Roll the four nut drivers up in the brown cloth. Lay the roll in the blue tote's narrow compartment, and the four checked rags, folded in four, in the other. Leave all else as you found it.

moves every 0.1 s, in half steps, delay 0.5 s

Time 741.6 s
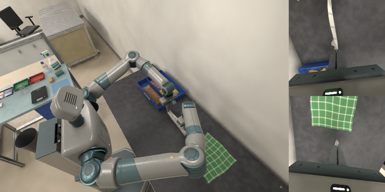C549 R540751377500600500414501449003e526659297 L515752421500600500414500449002e455660477

hold
hold
hold
hold
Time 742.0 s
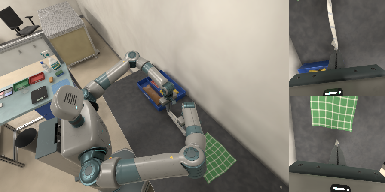C549 R541751378500600500414501449003e526659297 L515752421500600500414500449002e455660477

hold
hold
hold
hold
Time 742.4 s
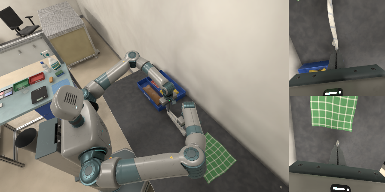C549 R541751377500600500414501449003e526659297 L515752421500600500414500449002e455660477

hold
hold
hold
hold
